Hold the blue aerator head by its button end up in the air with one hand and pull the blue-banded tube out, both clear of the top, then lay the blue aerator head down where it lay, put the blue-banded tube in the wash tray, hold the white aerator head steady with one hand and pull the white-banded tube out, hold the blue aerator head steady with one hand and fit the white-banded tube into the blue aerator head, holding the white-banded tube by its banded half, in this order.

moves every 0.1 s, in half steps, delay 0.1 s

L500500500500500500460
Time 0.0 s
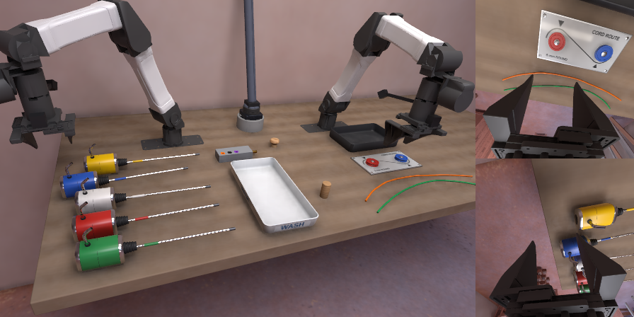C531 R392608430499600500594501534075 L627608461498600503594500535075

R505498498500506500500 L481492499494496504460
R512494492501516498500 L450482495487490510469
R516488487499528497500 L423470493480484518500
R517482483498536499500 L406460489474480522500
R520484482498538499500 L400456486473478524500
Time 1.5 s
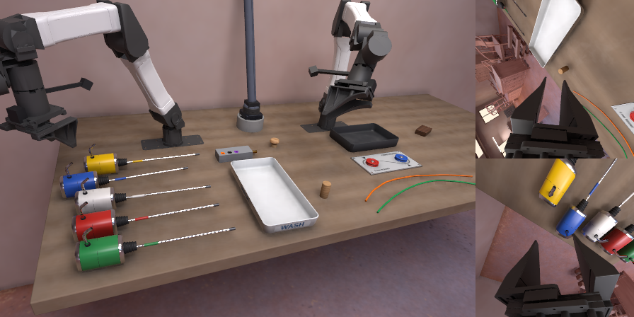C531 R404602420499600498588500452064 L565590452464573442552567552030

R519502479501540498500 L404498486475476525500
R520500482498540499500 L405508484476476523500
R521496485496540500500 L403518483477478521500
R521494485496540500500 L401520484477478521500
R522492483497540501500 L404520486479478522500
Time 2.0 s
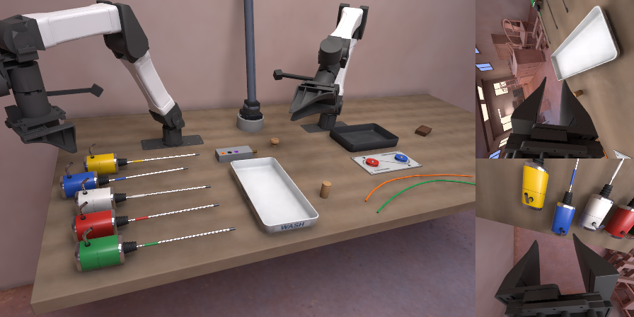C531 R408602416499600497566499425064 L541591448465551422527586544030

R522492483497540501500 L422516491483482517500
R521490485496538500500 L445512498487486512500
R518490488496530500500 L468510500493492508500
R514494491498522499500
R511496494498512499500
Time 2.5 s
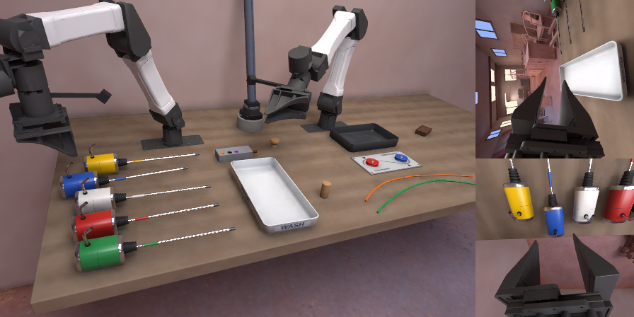C531 R412601413498600496544497410064 L530591447468539414514592537030

R507496498
hold
hold
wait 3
R484524496500504500500
R469554492500508500500
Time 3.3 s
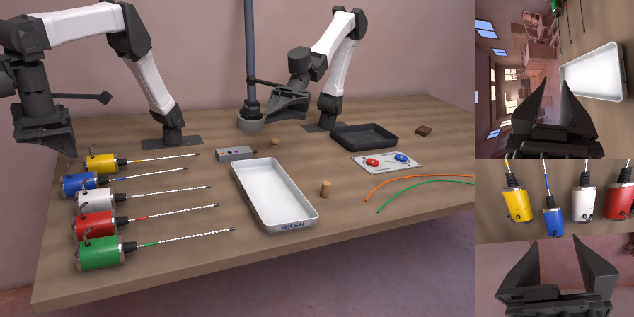C531 R412602413498600497540498409064 L529592447468539414514592537030

R471580493501508498500
R483592500501506498500
R492592503
R499586504
R499574504
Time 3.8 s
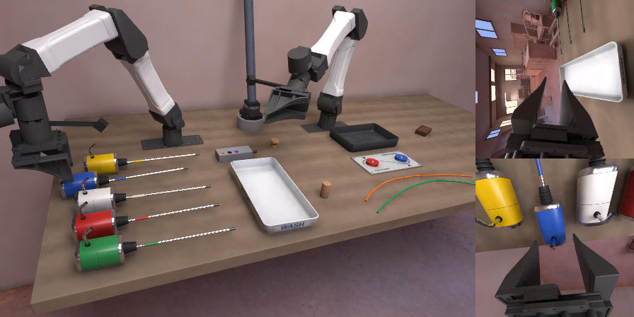C531 R407621412497600495537497407064 L529592447468539414514592537030

R500566504
R501554503
R503544503
R503530503
hold
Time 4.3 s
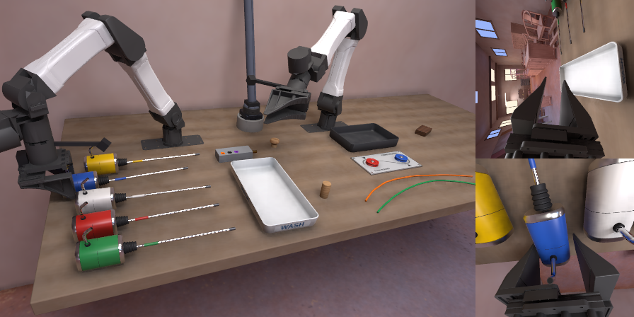C531 R407630412497600495537496407064 L529592447468539414514592537030

hold
R505518509503502497460
R505518509503502497460
R508518507504502495460
R508518507504500495490
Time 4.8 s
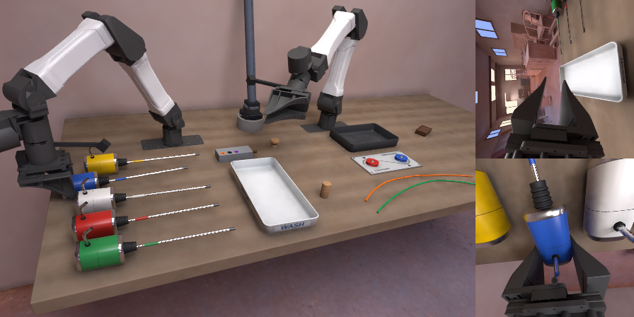C531 R406630411497600494537496407050 L529592447468539414514592537030

R508518507505500498490
R508518507505502498490
R505518509
R505518509504502495500
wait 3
R503476503501500498500
R501436503497502501500
R516416504496510500500
R534412507491520501500 L495508496
R549420506487530501500 L471504482497498501500
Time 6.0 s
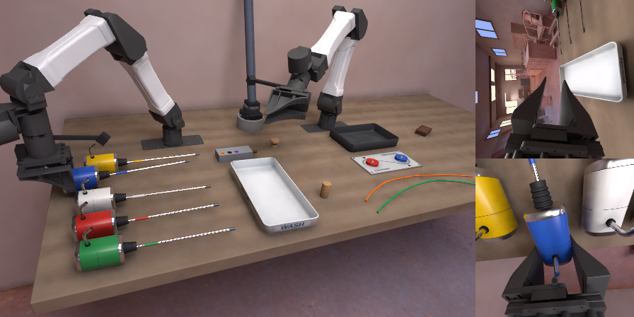C531 R409622413498600496533497406050 L529592447468539414514592537030

R563434503485534500500 L439498463495496502500
R576452509486534497500 L407494448492496503500
R580462514489534496500 L392496442491496505500
R576464515489536496500 L384504446494494504500
R570462513488538497500 L381510447495494502500
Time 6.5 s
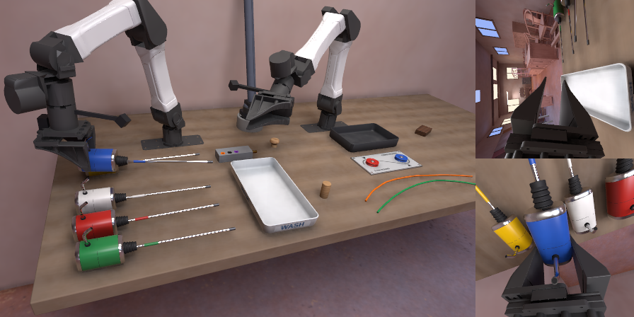C531 R423611415495599488505488401050 L512593437471536412512593534030

R568464514490536498500 L382512449495494502500
R570466515490536498500 L389518448
R566468513490532498500 L400520454498496499500
R558472510490526498500 L415518460498496499500
R542478508492518499500 L436516472
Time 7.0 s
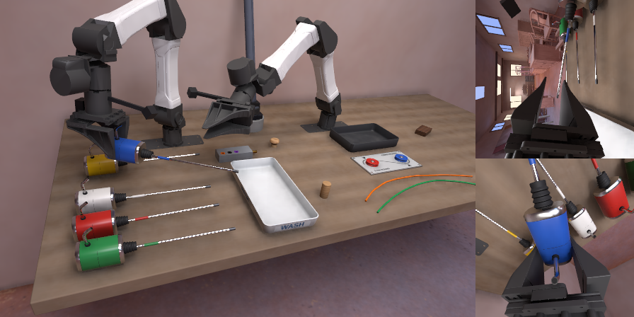C531 R437604418492598483478482404050 L488594426473532409509595531030

R526486504494512498500 L457514483500498500500
R514490501 L478512491
hold
hold
hold
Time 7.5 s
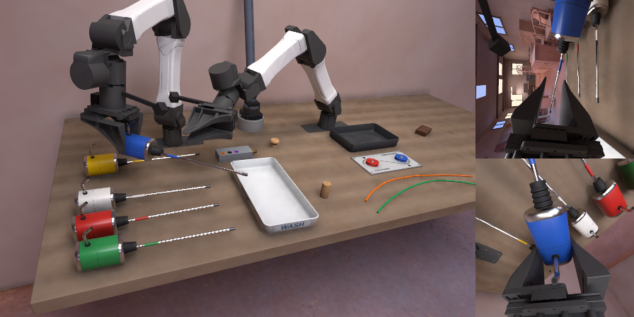C531 R443602419491598482469480407050 L479595422474531408508595530030

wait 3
L485522477504498501500
L477532454507498503500
L472538446507498503500
L482538448506498500500
L491532451
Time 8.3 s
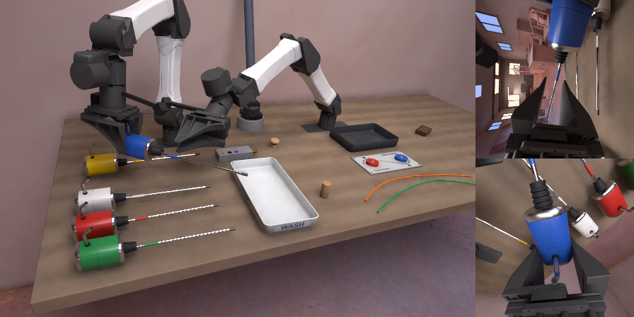C531 R443602419491598482469480407050 L474599414475533409506594532030

L496526460503500499470
L500518474
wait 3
L500508494
hold
hold
R487496506499504508500 L533512472500488494500
R468496509502508516500 L565516450500476489500
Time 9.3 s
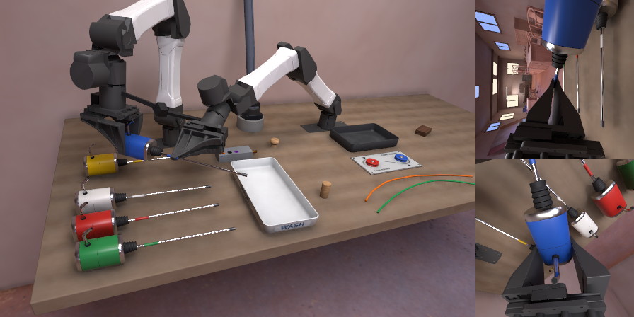C531 R443602418491598482469480407050 L474601409475534409506594533005

R453498510504510523500 L596522432500464485500
R437498514507512531500 L629526413499454480500
R417498519508516540500 L665530397497442475500
R402496524510520545500 L701534384496432473500
R386496528513524555500 L734538371495422468500
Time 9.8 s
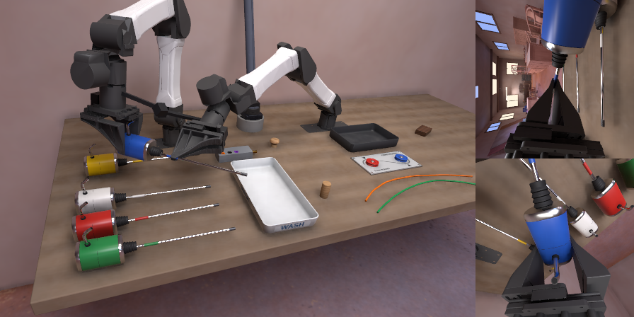C531 R441602418489598482468479408050 L475602408477535409508594534005

R376494535515526560500 L756542363497414464500
R405492529512520546500 L720530383497428471500
R474490507503506514500 L595512456498470488500
R516492491496496494500 L457506526499510502500
R536492486491492484500 L389500557501530509500
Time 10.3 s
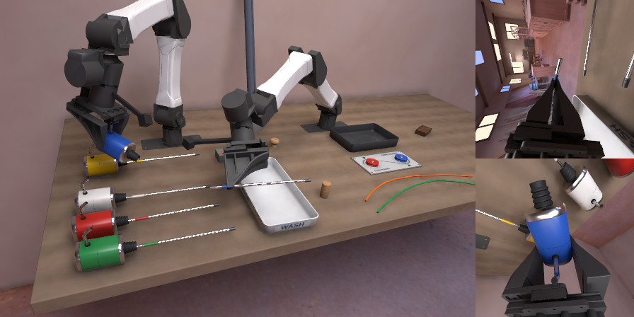C531 R428603422467594491464478409050 L506606390514534407508593535005

R550492481489488479500 L370490569501538513500
R557490482489488479500 L384484564500536515500
R541490488493492486500 L432482536499522513500
R519492495494496493500 L474486511
R508492497 L494488500
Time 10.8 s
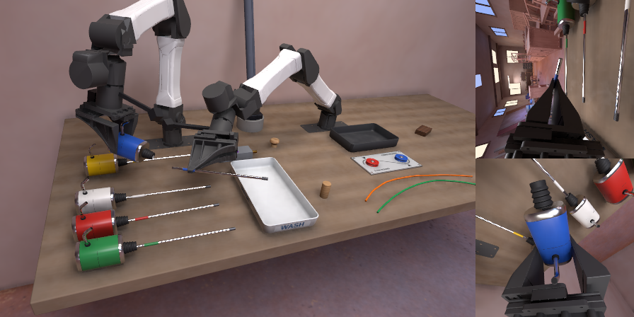C531 R438603420482597485467479408050 L483605403488536407509593535005

L497488497497500503500
R503492497
L497488497
R502494494496498499500 L498490499499502502500
R489502489498490499500 L513490505506506496500
R475510482501480498500 L527492519514514491500
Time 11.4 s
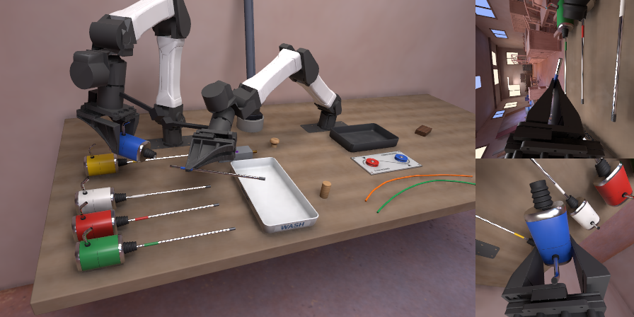C531 R438603420482597485468480408050 L483605403487536408509593535005

R456516474503472497500 L544492530521520485500
R443518471503468497500 L551488535524522484500
R438518471501464496500 L554486538525524486500
R437520473501462496500 L554490543525526486500
R440520477504464495500 L553488540525526486500
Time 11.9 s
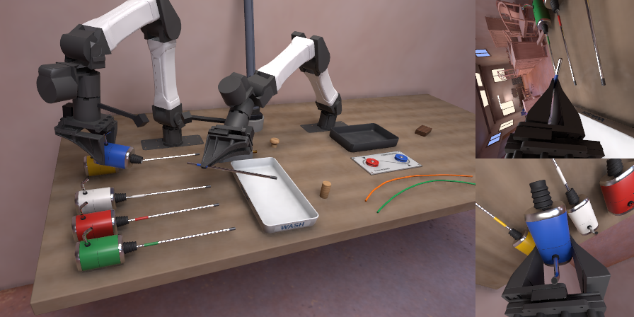C531 R427609416488599488492487401050 L493607410477555420528583549005

R443520482506464496500 L552486538523526485500
R445520481507464494500 L553488536526524484500
R447520481507464494500 L554494537526524484500
R448524479507464494500 L553502534526524484500
R452532485507466494500 L551504533526524484500
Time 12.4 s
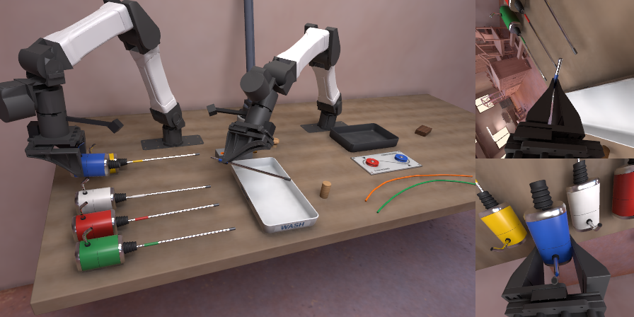C531 R413616412494599492522493403050 L505610420472575441550564558005

R467546491504476495500 L547492529525526486500
R484556498501486496500 L541488527525526486500
R494550500 L545500528527526487500
R501544503501498496500 L551516535530526484500
R503536503 L553524536530524484500
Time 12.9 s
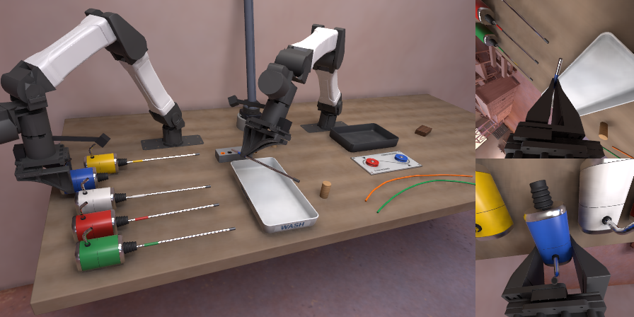C531 R406627410496600494537496407050 L518609429473591467571542556005

R505532504502500494514 L545520533527522485500
R505522504 L533510526520516488500
L522504515513512494500
L510502506
hold
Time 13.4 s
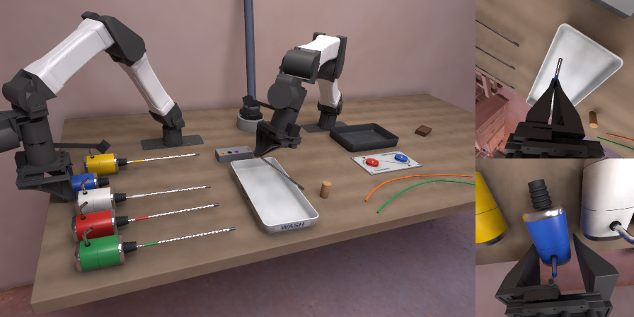C531 R406630410497600493536495407064 L525611435478596484581527552005

hold
hold
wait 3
R503472503500500500500 L502524501498502499500
R500434500497500501500 L502544501498504499500
R495404496495500502500 L505562504499504497500
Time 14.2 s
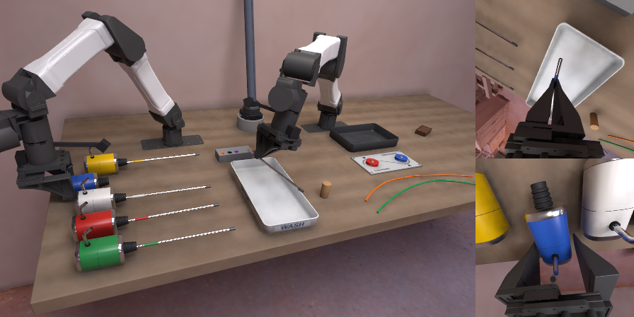C531 R407628411497600495537496407064 L525614435478596484582527551005

R493394491 L500562504498504499500
R497394490496500500500 L501556503498504499500
R509402488501502498500 L501546503499502497500
R540430475501506496500 L502536501499502497500
R569470461501508496500 L504536501501502498500
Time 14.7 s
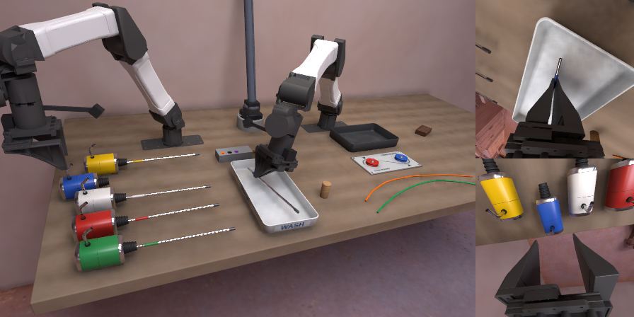C531 R409604408497600493535494406064 L525629436479597485583525550005

R586502450502508494500 L503528503
R577510451501508496500 L500520506503502499511
R560508461
R540504469501504498500
R521502478
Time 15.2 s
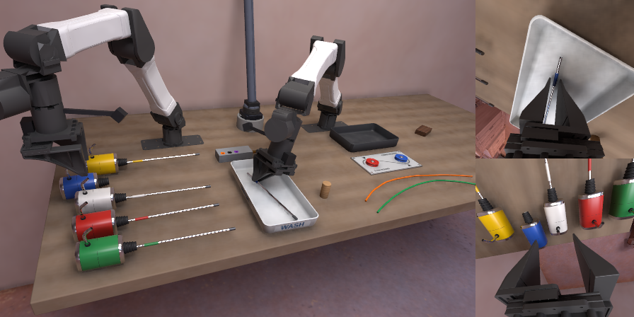C531 R424604399499600494530495405064 L526631436479597485583525549016

hold
hold
R503504499
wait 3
R501532509502502501500 L498468499500500500500
R498560516503502503500 L495424496495498502500
R501586520506502502500 L494396493486492507500
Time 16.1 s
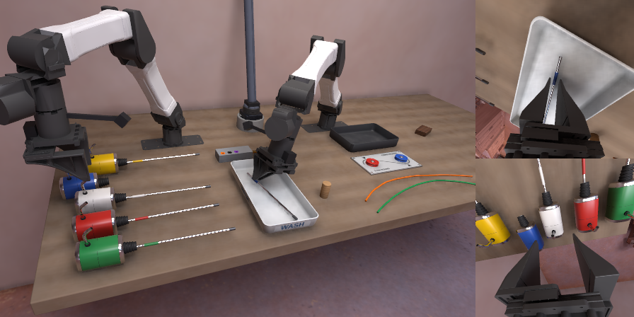C531 R426608398498600494529495404064 L526628436480597486583525549016

R500588511504502500500 L495396496480486512500
R501578503 L496408499475482514500
R502570501502502501500 L498426499470478516514
R501564503 L504446501467476517500
R502556505 L508458501467474517500
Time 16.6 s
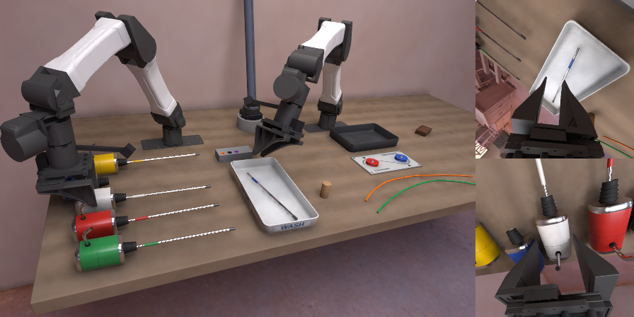C531 R426626399498600495528496404064 L525609435473590466573542554030

R504538506 L509468499470474516500
R502520505503500499460 L508472501473476515500
R502516505503500499460 L508474501470476516500
R503518508504500500460 L507472503470474516500
R503518508504500500490 L506472502469474518500
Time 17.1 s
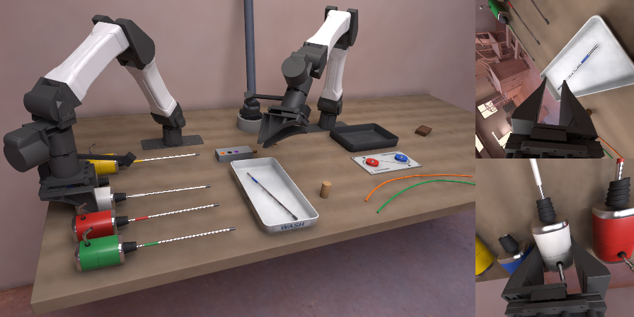C531 R426630399498600495528496404051 L527603434472574439553565554030

R503516508504500500490 L506472500469474518500
R503516508504500500490 L508474501467474517500
L509474504468474515500
L511474504470476516500
L511472504469476518500
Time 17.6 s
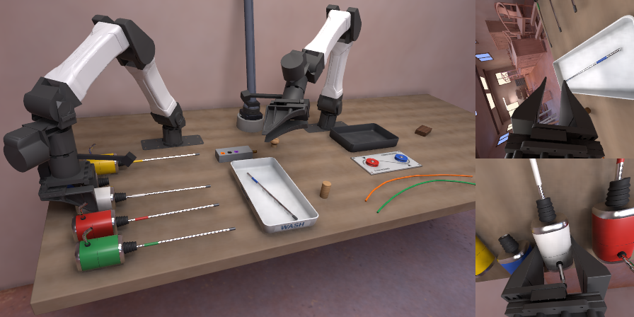C531 R426630399498600495528496404051 L529598434479553418533583545030

L511472504469474518500
L509474506469474518500
L507484503470476516500
L508494501471476514500
L506496500473476513500
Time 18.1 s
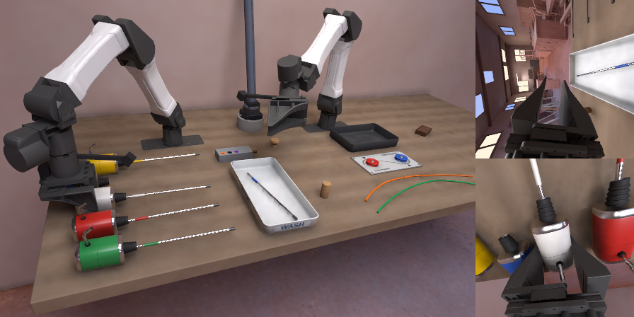C531 R426630399498600495528496404051 L532593434494526404511596525030

L506496502476478512500
L505498504481482510500
L505502504488488504500
L503504503494494500500
hold
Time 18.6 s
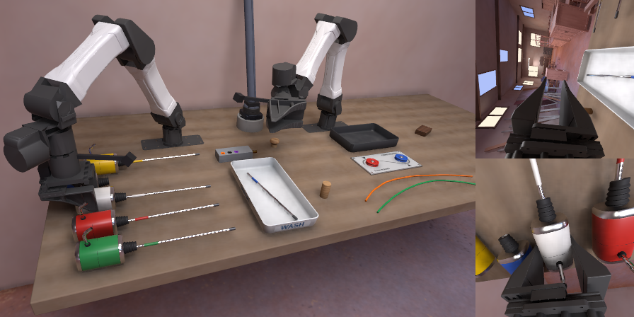C531 R426630399498600495528496404051 L533591435505512401501599513030

hold
hold
R500476500499500502500 L464508488
R501436496495502502500 L429506472500500500500
R520406497489506500500 L398504460
R545392496479512498500 L390504459
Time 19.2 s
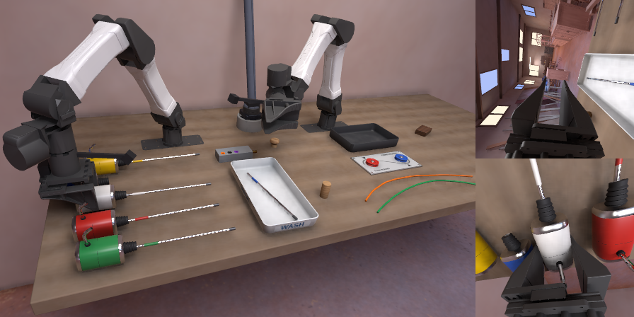C531 R426627399499600496528497404051 L527592432506512401501599512030

R569396495468516494500 L383506458
R584412499462520492500 L384510461
R591428510463522490500 L385514463
R587436515465520491500 L388518467
R575442512469518492500 L398520470
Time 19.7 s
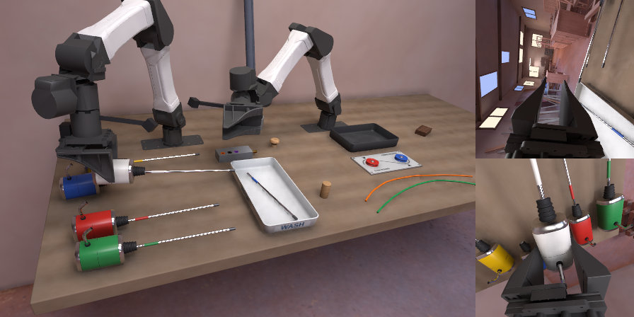C531 R443606400501596472512472405051 L497592422505511401500599511030

R562446507472518493500 L410520471
R546456499478514496500 L435516479
R532468495482508497500 L458514486
R517478494 L479512494
hold
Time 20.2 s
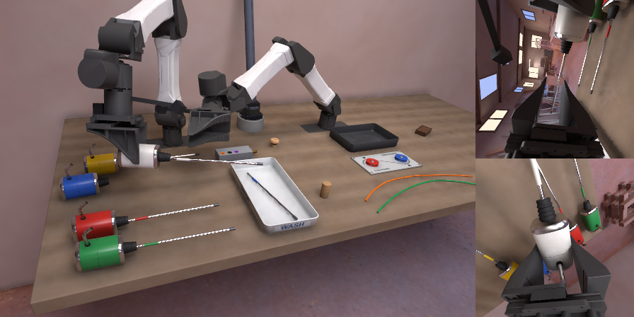C531 R454598402500591459500459409051 L482593416505511401501599511030

hold
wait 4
L498520471499502502500
L500530444
L503532432502504501500
L509526435
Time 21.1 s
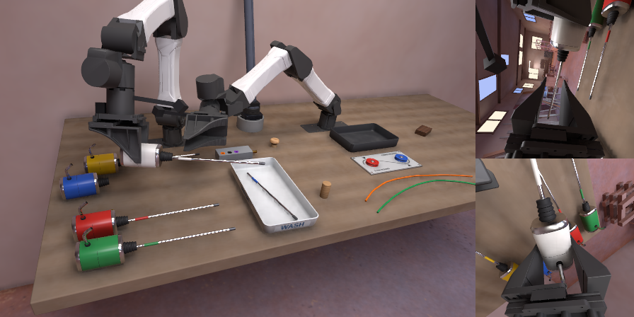C531 R455598402500591459500459409051 L481596410504511401499599511030

L510516442
L508514454503500499470
L505514472
hold
hold
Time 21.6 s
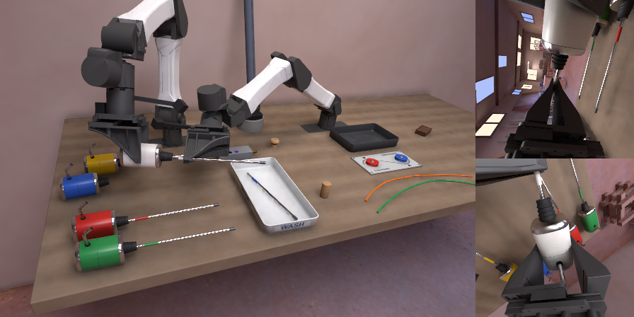C531 R455598402500591458500458409051 L482598400503512401500599512005

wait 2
R476488490494508510500 L543512474500484496500
R448488486492516520500 L582514455500468494500
R424486481490522530500 L623518439500454489500
R397484479488530541500 L665522425499438487500
R370480476489536549500 L705520415498424484500
R352476478489542556500 L734516409497414481500
R404476486491528535500 L673512433499442487500
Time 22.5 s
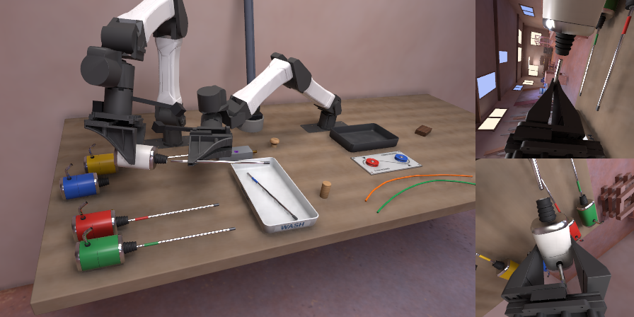C531 R446598400486589457497456410051 L491599396517512402500599512005

R482482486492504510500 L556512483502482494500
R527486487492492493500 L447512526503516499500
R550488488493486484500 L398508541501532503500
R565488493495482479500 L386504543500538506500
R565488500496482477500 L401500534502534507500
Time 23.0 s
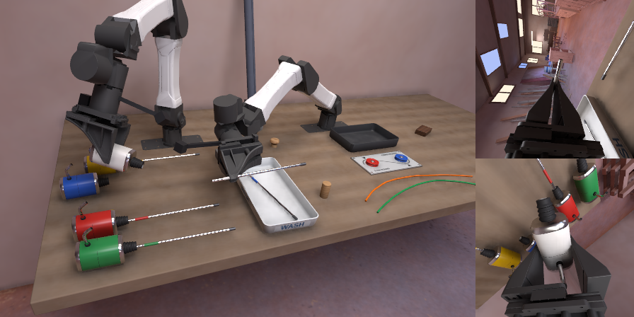C531 R441598400477588458495455411051 L504600390531511406502599512005

R544488498496488483500 L441502518500522504500
L474504507
hold
hold
R489504489504492500500
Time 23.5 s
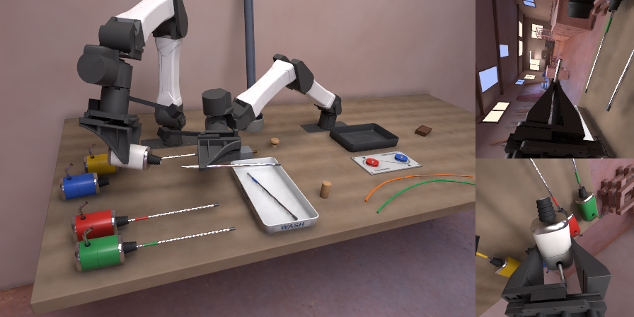C531 R449598400490590457497457410051 L491598395515511402501599511005

R470520484514486497500
R452534481520480497500
R438538484522478498500
R433542489526476500500
R433544489528476500500
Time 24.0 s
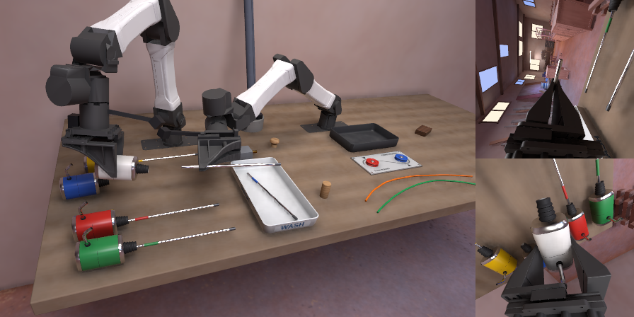C531 R439607399495596472510473404051 L491598395515511402501599511005

R435550491528476500500
R438556495528478500500
R456564498522484498500
R477568499513490499500
R491558501
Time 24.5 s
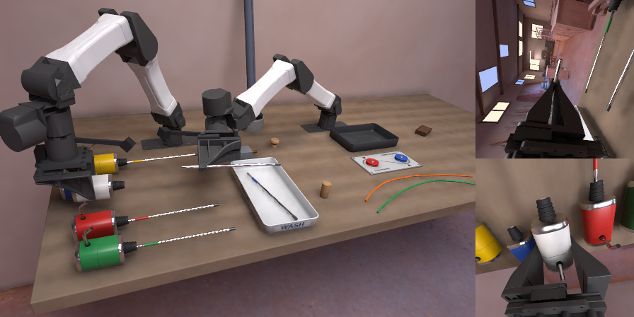C531 R425623398498600494527495404051 L491598395515511402501599511005

R498544499
R501534503
R502532505503500497512
R504522506
hold
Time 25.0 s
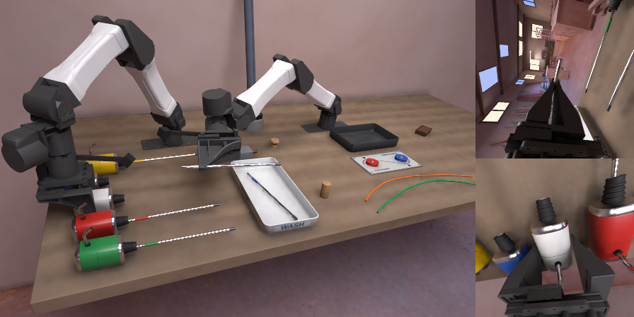C531 R425630397498600494528495404062 L491598395515511402501599511005

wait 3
R504472501500500500500
R504430501
R500394500497500501500
R494378500492500503500
R486378509492498503500
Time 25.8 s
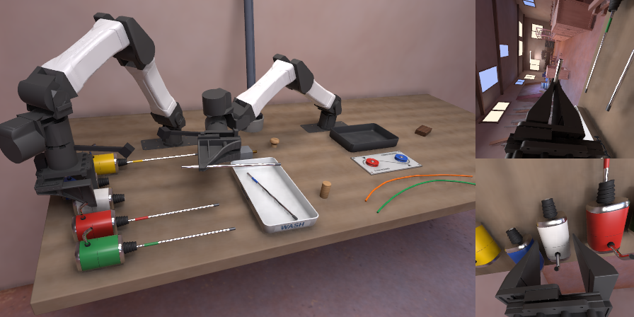C531 R426621398499600496528497404063 L491598395515511402501599511005

R474392526493494502500
R454436546496488499500
R439478562500484496500
R446498554501486496500
R466500542501490498500
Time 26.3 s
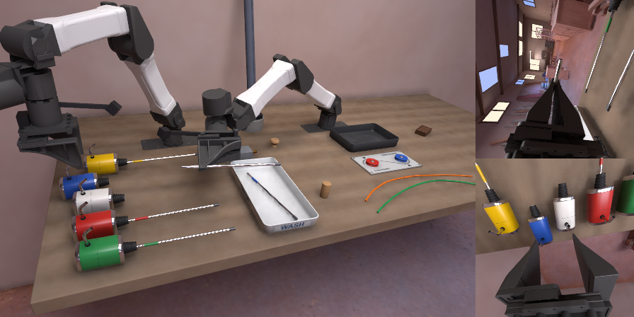C531 R417603406500600494534494406063 L491598395515511402501599511005

R484496524498494499500
R496494511 L499510497
hold
hold
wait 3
R493526508499500504500
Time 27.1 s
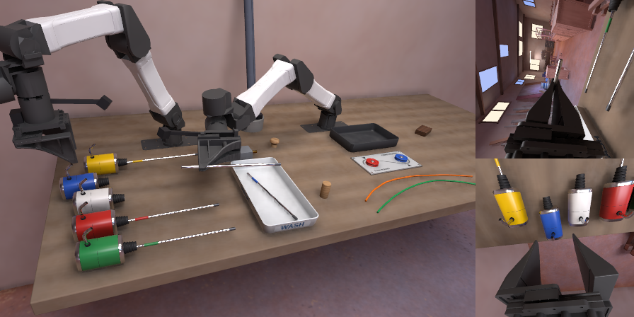C531 R413604411501600495539495408063 L491598395515511402501599511005

R487562512502500507500
R486590514505502504500
R490596509504502501500
R495588507504500501500
R500580506504500500500
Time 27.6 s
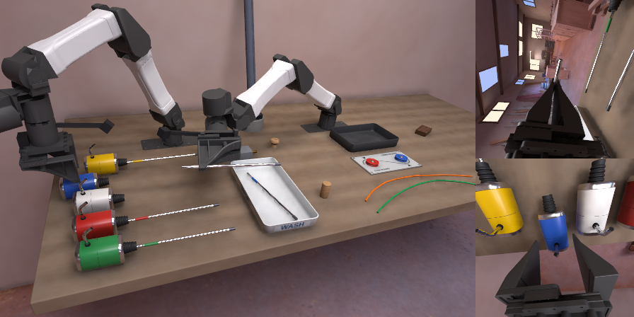C531 R410620412498600496538497408063 L491598395515511402501599511005

R502566507
R506550507
R504532506
hold
R502518505503500499460
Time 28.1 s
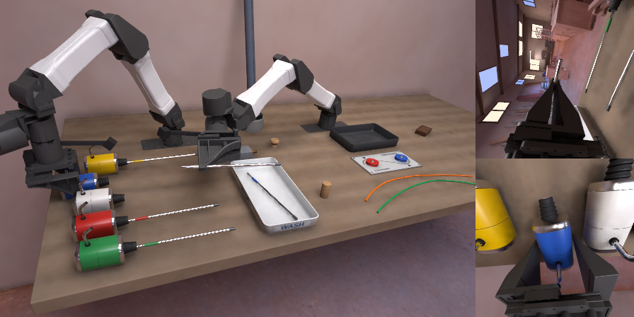C531 R411630413498600496538498408063 L491598395515511402501599511005

R502518505503500499460
R505518504503500499460
R504518506504500500490
R502518507504500500490
R502518507504500500490
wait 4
R494478500499500502500
R488438493496500505500
R492404488493500506500
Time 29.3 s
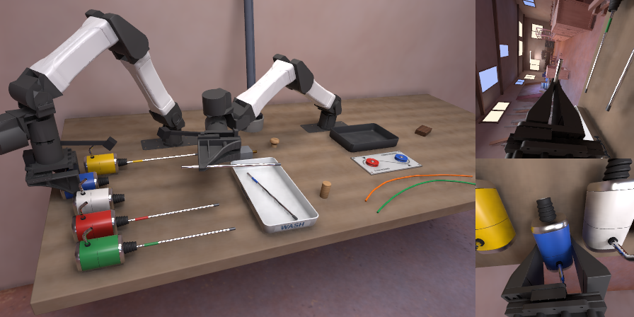C531 R410629413498600496538497408050 L491598395515511402501599511005

R500388485490502505500
R517386483487506501500
R540396479482510497500
R572422477479516494500
R596444474473520492500
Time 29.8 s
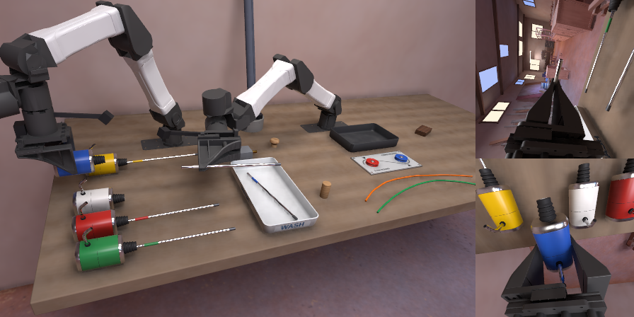C531 R413609410498600491535492407050 L491598395515511402501599511005

R613458476472524489500
R614460478473524487500 L500506500502502501500
R612458478473524487500 L508492512501508503500
R606458475470524488500 L515476527499516502500
R595464477471522491500 L506466533499518502500
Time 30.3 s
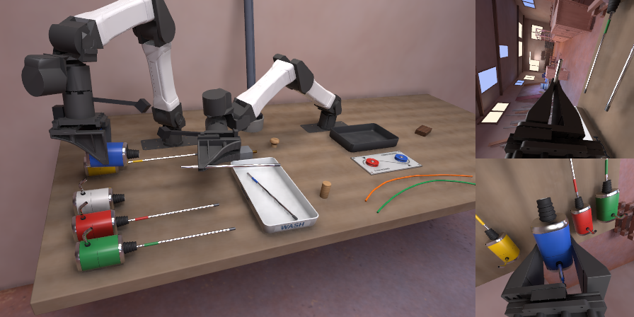C531 R437600404502596472515472405050 L491599395513512402500599512005

R578470483477518493500 L488456525498514506500
R556478488483514495500 L483468510498506506500
R538480491486508497500 L484488502
R520484493490504498500 L485488500499500504500
R509484493
